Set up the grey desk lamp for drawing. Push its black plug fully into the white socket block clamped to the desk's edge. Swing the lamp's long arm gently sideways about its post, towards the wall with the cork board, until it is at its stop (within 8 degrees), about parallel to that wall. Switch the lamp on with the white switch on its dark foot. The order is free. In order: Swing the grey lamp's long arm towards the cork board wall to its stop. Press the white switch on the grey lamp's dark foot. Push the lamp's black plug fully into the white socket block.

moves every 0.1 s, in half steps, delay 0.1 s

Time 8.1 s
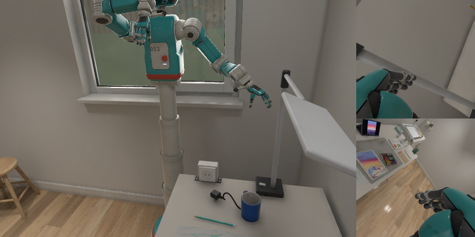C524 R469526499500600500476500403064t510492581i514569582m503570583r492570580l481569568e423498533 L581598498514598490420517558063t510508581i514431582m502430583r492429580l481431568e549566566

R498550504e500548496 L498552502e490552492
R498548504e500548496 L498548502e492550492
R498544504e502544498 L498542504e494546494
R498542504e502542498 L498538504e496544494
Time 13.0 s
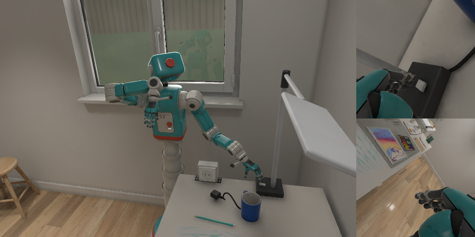C524 R469609499500600500476500403064t510492581i514569582m503570583r492570580l481569568e422583528 L579690498514598490421517558063t510508581i514431582m502430583r492429580l481431568e536657561

L498520502
L498518504
L498518502
L498514502m500502500
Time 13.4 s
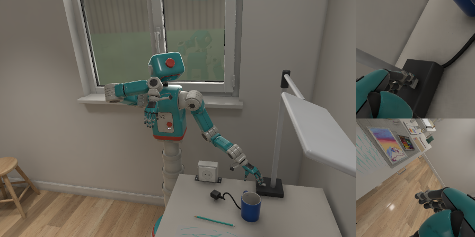C524 R469609499500600500476500403064t510492581i514569582m503570583r492570580l481569568e422583528 L579694498514598489421518558063t510508581i514430582m503428582r492429580l481431568e535658560

L500508502
L502494502m501505502
L504478502m501506502
L502460502m500505502
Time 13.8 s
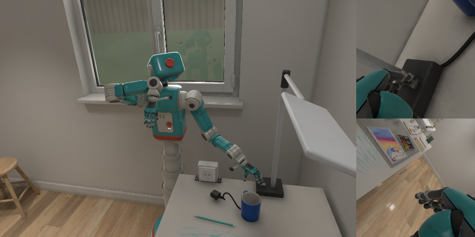C524 R469609499500600500476500403064t510492581i514569582m503570583r492570580l481569568e422583528 L579694498514598490421518558063t510508581i514430582m503429582r492429580l481431568e535658560

L498450504m500501500
L496452504m500499500
L498460502
L500476500
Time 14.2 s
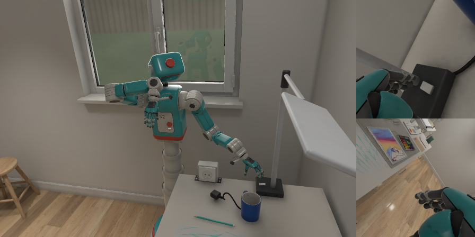C524 R469609499500600500476500403064t510492581i514569582m503570583r492570580l481569568e422583528 L579685498514598490421517558063t510508581i514430582m503431583r492429580l481431568e537657561

hold
hold
R498500504 L498498504
hold
hold
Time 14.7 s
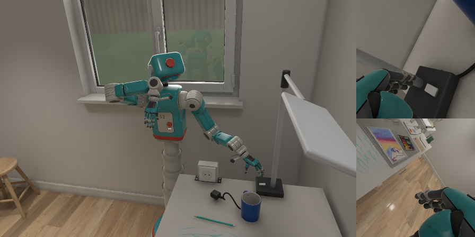C524 R469609499500600500476500403064t510492581i514569582m503570583r492570580l481569568e422583528 L579683498514598490421517558063t510508581i514430582m503431583r492429580l481431568e538657561

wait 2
L500498500
hold
L500500500
hold
L498498502
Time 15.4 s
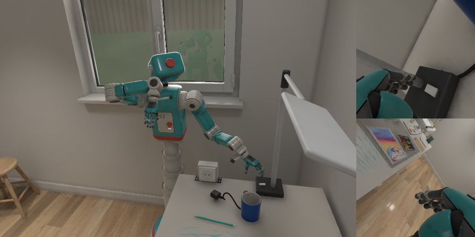C524 R469609499500600500476500403064t510492581i514569582m503570583r492570580l481569568e422583528 L580683498514599490421517558063t510508581i514430582m503431583r492429580l481431568e538657561

hold
hold
Lr500506501l500501501
Li501500500r500526497l501513504
Li502500500m501499499r501542480l504534499
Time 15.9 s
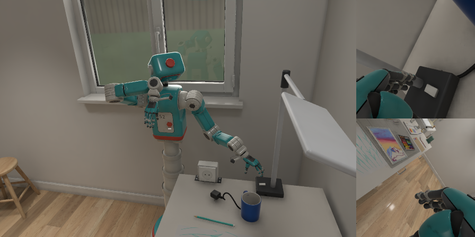C524 R469609499500600500476500403064t510492581i514569582m503570583r492570580l481569568e422583528 L580683498514598490421517558063t510508581i514430582m503431583r492433581l481432568e538657561

Lr501535467l505541481
Lr501517470l503528469
Lr500503482l501510475
Lr500500493l500500487
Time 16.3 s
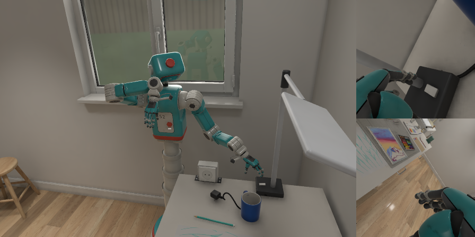C524 R469609499500600500476500403064t510492581i514569582m503570583r492570580l481569568e422583528 L580683498514598490421517558063t510508581i516430582m504430582r493473549l486475547e538657561

Ll500500497
L494498500500494504500t500493501i500507501m500506501l500499498
L484498496500486508500
L466498491498472514500m500506500
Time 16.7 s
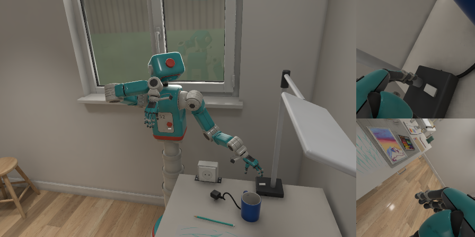C524 R469609499500600500476500403064t510492581i514569582m503570583r492570580l481569568e422583528 L579683497512599490419516556061t510504582i516434583m504433583r493473544l485474540e537657560

L448498486497456520500t500494501i500502500r501500499
L429500480495444522500t501480500i499509501m500509500r501500498l501500499e454516447
L415500479495436520500t500493500i500503500m500504500r500500499e462508451
L405498479492432516500t500506499i500498499m500499500l501500500e467504455
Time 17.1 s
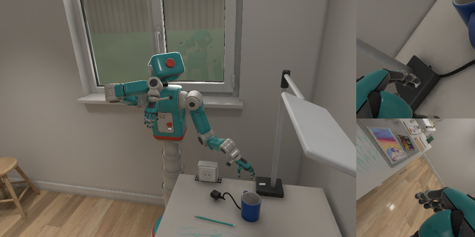C524 R469609499500600500476500403064t510492581i514569582m503570583r492570580l481569568e422583528 L567683494501599490403504525040t510491583i515442584m504441583r494473543l486474539e529660552

L399496479488430508500r500500501e453502453
L397494481484430498500e433500454
L399492485480432491500e423496460
L406490487474436485500e439492468
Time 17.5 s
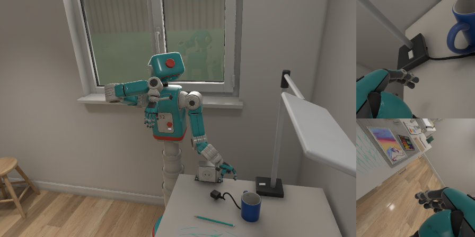C524 R469609499500600500476500403064t510492581i514569582m503570583r492570580l481569568e422583528 L546683489505598482403500475053t510500582i516438582m504438583r494474544l486474539e519661543

L414490491467440479500e461492473
L426490494463446475500e477492477
L440494496463452475500e481490479
L456498497467462477500
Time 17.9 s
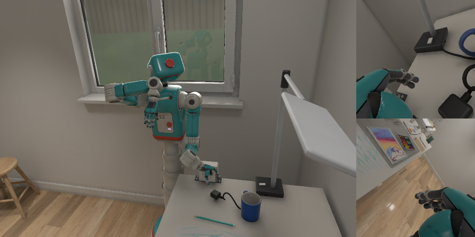C524 R469609499500600500476500403064t510492581i514569582m503570583r492570580l481569568e422583528 L529680486531589466422503438054t510501582i516438582m504438583r494473544l486474539e510659538

L472498499475474483500
L484498500486486490500
hold
hold
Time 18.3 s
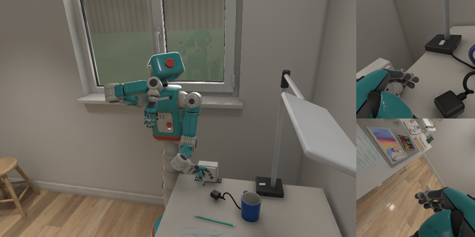C524 R469609499500600500476500403064t510492581i514569582m503570583r492570580l481569568e422583528 L524680485546579460434501425054t510501582i516438582m504438583r494473544l486474539e505658536

hold
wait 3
L502500504
hold
hold
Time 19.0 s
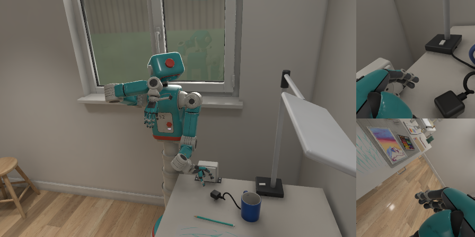C524 R469609499500600500476500403064t510492581i514569582m503570583r492570580l481569568e422583528 L524680485546579460434500425054t510501582i516438582m504438583r494473544l486474539e505658536

hold
L504510500494500494500e510500496
L508522498488502486500e518502497
L514534496483504483500e516502500
L516540492481504483500e508500496
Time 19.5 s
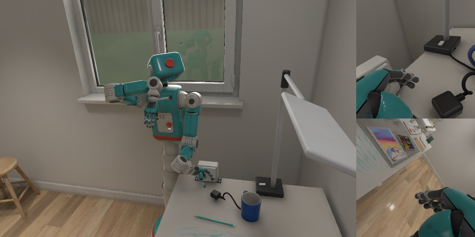C524 R469609499500600500476500403064t510492581i514569582m503570583r492570580l481569568e422583528 L525683485549575456433500426054t510501582i516438582m504438583r494473544l486474539e507658537

L520536487488502488500e500496486
L521530483494500494500
L521526483498500498500
L518520485
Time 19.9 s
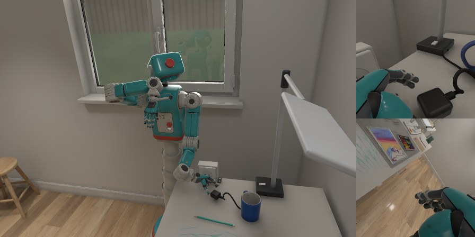C524 R469609499500600500476500403064t510492581i514569582m503570583r492570580l481569568e422583528 L529690482555567449432500427054t510501582i516438582m504438583r494473544l486474539e508658535

L510510492
hold
hold
L500498504
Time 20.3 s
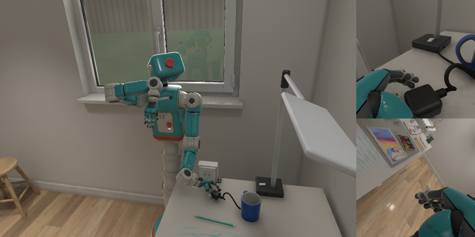C524 R469609499500600500476500403064t510492581i514569582m503570583r492570580l481569568e422583528 L532693479555566449432500427054t510501582i516438582m504438583r494473544l486474539e509657532

hold
Lt500495500i500507500m500505500
hold
Li500506500m500505500
Lt500496500i500506500m500505500
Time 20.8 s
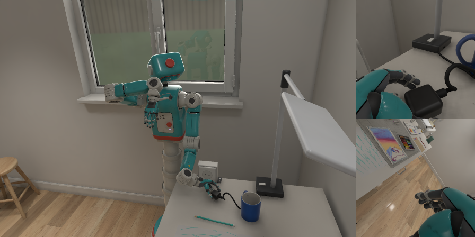C524 R469609499500600500476500403064t510492581i514569582m503570583r492570580l481569568e422583528 L532693479555566449432500427045t510497582i516444582m504442583r494473544l486474539e509657532

Lt500496500i500505500m500505500
Lt500496500i500505500m500505500
Lt500496500i500505500m500505500
Lt500496500i500505500m500505500
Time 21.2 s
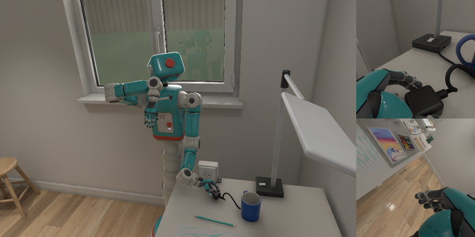C524 R469609499500600500476500403064t510492581i514569582m503570583r492570580l481569568e422583528 L532693479555566449432500427035t510493582i516449582m504448583r494473544l486474539e509657532

Lt500501500i500499500m500505500
Lt500498500i500501500m500501500
Lt501485498i499506499m500505498r500500499l500500499
Lt502472493i499513497m500510496r500500498l500500498
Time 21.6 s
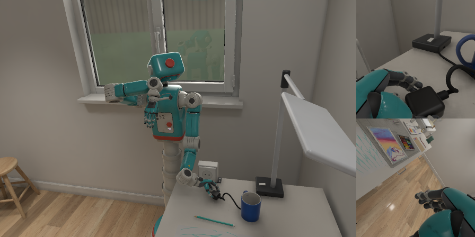C524 R469609499500600500476500403064t510492581i514569582m503570583r492570580l481569568e422583528 L532693479555566449432500427033t510493582i516450583m504450583r494473544l486474539e509657532

Lt503467489i498516496m500515494
Lr500500498l500500498
Lt503468489i498518495m499517494r500500498
Lt503468488l500500498
Lr500500498
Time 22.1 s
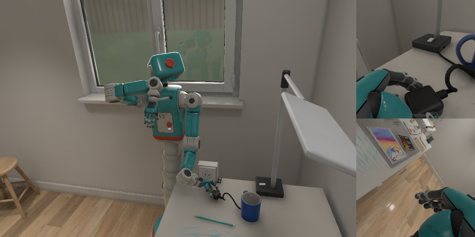C524 R469609499500600500476500403064t510492581i514569582m503570583r492570580l481569568e422583528 L532693479555566449432500427030t510491582i515451583m504450582r494474541l486474537e509657532

hold
hold
Lt502468488r500500498l500499499
L500496502502500500500
L498492506508504502500
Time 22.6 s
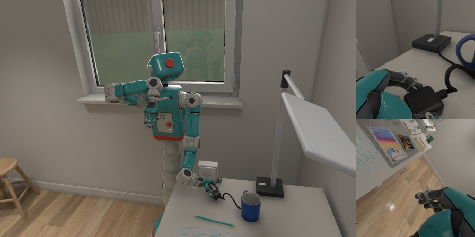C524 R469609499500600500476500403064t510492581i514569582m503570583r492570580l481569568e422583528 L532693479555567449432500427030t510491582i515451583m503451583r494474538l486473535e509657532

L496486508518510505500
L494478512530518511500
L494474516540522513500
L493474518546526513500
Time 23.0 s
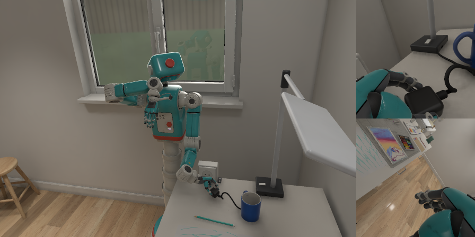C524 R469609499500600500476500403064t510492581i514569582m503570583r492570580l481569568e422583528 L531691481546577457425508434030t510491582i515451583m503451583r494474538l486473535e510658534

L492474516550526514500
L491476516550526514500
L491480516548526515500
L491484516548526515500e492498492
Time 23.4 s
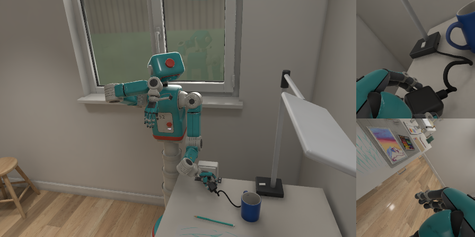C524 R469609499500600500476500403064t510492581i514569582m503570583r492570580l481569568e422583528 L529686485532593480413520454030t510491582i515451583m503451583r494474538l486473535e512658535

L491486516551526516500e476496493
L491488516551528516500e468494491
L491490516550528514500e470492491
L491494516550526514500e474490487
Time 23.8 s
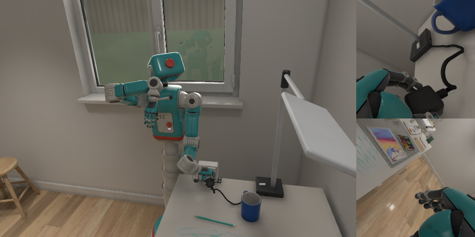C524 R469609499500600500476500403064t510492581i514569582m503570583r492570580l481569568e422583528 L527684488520597510404522480030t511491582i515451583m503451583r494474538l486473535e509658534

L489498516550526514500e476490487
L488500514549528517500t500468488r500499500l500499499e480488487
L489502516549528517500e484488487
L491506516548526515500e486490484
